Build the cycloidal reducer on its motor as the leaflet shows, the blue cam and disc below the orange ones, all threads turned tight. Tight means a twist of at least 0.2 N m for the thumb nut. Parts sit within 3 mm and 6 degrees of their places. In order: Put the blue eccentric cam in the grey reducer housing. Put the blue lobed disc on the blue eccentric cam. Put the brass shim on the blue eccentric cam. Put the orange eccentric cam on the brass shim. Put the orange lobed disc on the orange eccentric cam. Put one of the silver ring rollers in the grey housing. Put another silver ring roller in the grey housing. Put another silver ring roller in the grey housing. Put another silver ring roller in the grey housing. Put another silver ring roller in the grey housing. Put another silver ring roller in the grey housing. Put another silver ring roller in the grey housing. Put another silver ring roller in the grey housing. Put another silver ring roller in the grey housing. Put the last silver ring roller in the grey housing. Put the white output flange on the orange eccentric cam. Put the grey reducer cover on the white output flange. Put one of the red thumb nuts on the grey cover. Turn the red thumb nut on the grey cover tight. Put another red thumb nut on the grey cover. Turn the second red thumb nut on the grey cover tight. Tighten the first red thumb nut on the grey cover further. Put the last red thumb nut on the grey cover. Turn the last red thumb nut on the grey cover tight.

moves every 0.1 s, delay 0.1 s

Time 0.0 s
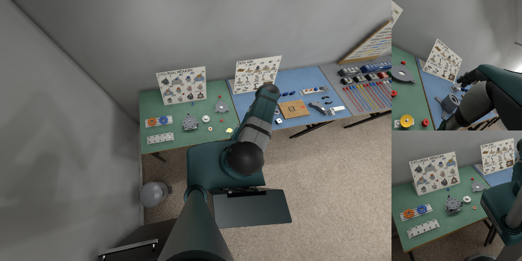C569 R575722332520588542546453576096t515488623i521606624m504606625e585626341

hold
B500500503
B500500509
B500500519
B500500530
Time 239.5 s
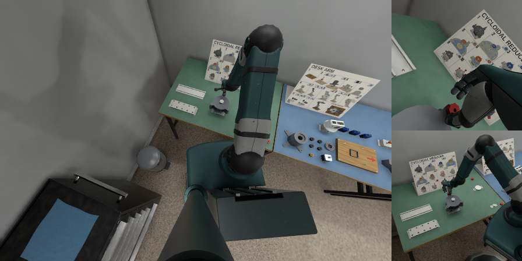C569 R553700403500600500508500600035t511519625i521569625m504569625e551567340

R505499476500502500500t503504500
R520499490500504500500t498501500
R527501495500506500500t497499500
R531501494500507500500t498499500m498491498
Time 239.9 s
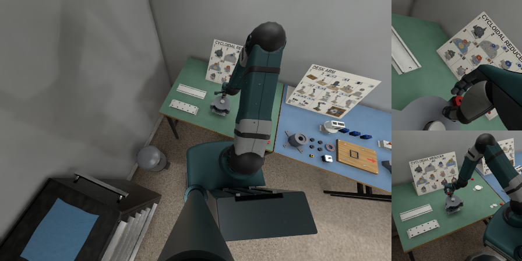C569 R556700397500600500511500599033t517525625i521569626m505577627e552564337

R524501508t499499500m499489497
R517501525499502500500i497491499
R508500525i498493499m500499500
R502500512i500499500m500502501
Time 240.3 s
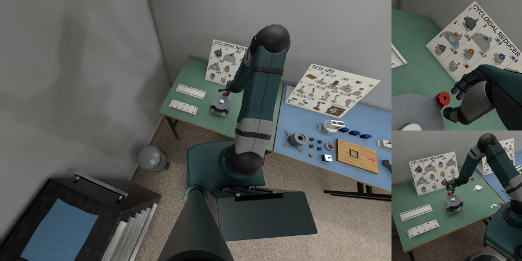C569 R562700403500600500516500599029t515524624i521569626m504567624e555566339

hold
hold
R490500499500498500500t501502500m500501500
R480500498500496500500
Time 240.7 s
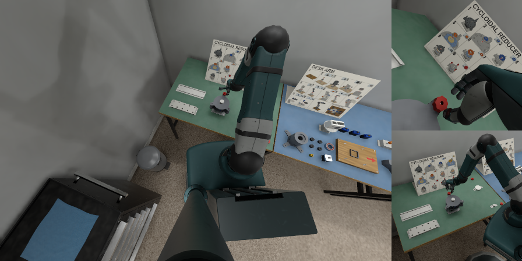C569 R562700404500600500516500599031t514523625i521569626m504569625e556567339

R475500501500495500500t503503500
R475500504500495500500t509503500
R479500490t515506500
R488499474t516510499
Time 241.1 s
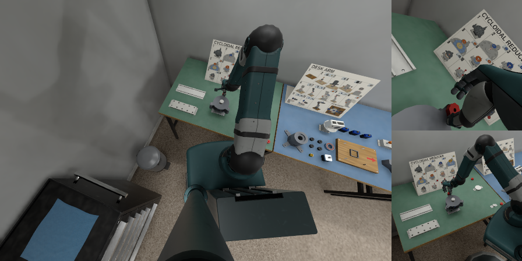C569 R553700403500600500508500600035t510519625i521569626m504569625e551567340

R506500476500502500500t504504499
R520500491500504500500t498499500
R526501495500506500500
R530501494499507500500m498491498
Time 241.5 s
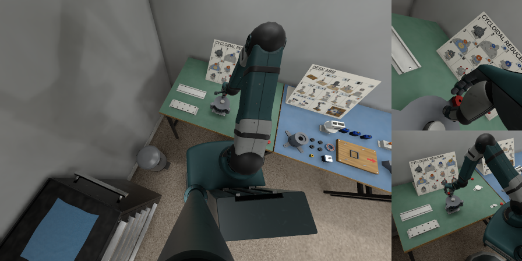C569 R556700397500600501511499599032t517526624i521569626m505577627e552565338

R524501508m499489497
R516501525499502500500i497492498
R499500523500499500500i498493498m499500500
R483500509500496500500i499499499m500502501
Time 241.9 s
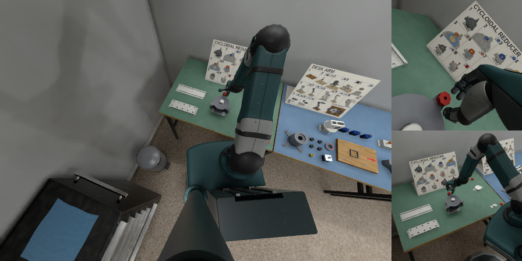C569 R561700403500600500515500599029t516524624i521569625m504567624e555566339

R476499503501495500500i500501500m500503501
R476500505501495500500
R485500498500492496500t514504501
R497500489500490492500t513509500
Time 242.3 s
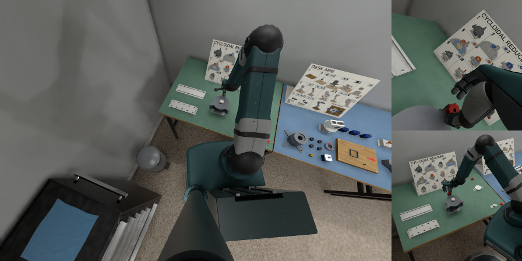C569 R553700404501600500508500600036t511518624i521569625m504569625e551567340

R507500486500488490500t504505500
R510501491501487489500t499501500
R505501497501485488500t497499500
R500502499501485488500
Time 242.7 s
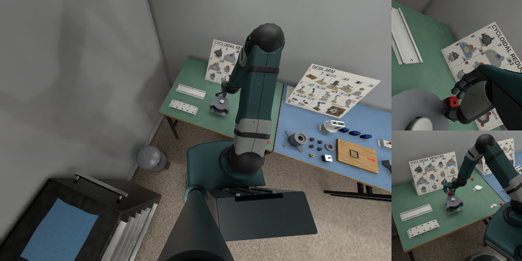C569 R556700400515599502490499600029t517525624i521569625m504570625e551566339

R499501499501490492500
hold
hold
R500500501
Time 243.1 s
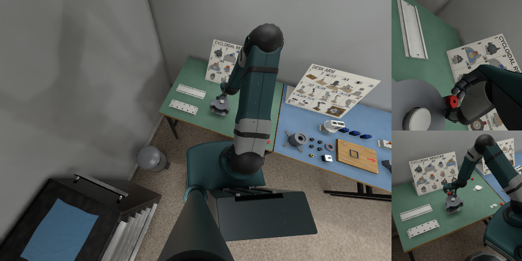C569 R556701399524597506478500598030t516524624i521569625m504570625e551566339

Rt500505500i500497500m500495500
R501500500499504503500
R501501501499508506500i500497500m500495500
R501502502499510507500t499504500i500497500m500495500
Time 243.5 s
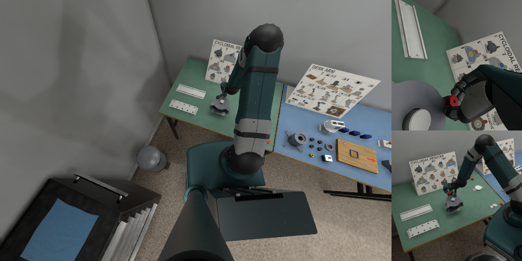C569 R556701399521598504482500598023t516528624i521567625m504566625e551566339

R501503501499509507500t499501500i500497501m500501500
R500502500499506504500t500499500i500497501
R500501500i500496500
Rt500502500i500498500m500499500
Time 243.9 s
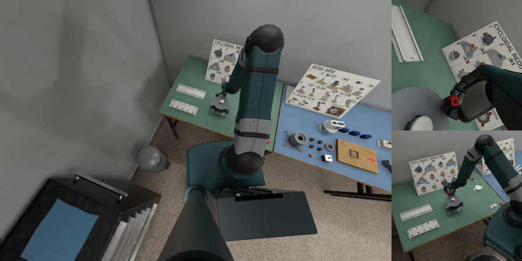C569 R556702400514599501492500600022t515528625i521564626m504566625e552567339

Rt501513497i500492498m500495499
Rt502519494i499489496m501493498
Ri499489496
Rt502520493i499487495m501493497
Rt502523492i499485495m500492497
R501499500500502502500t503525491i499484494m500491497
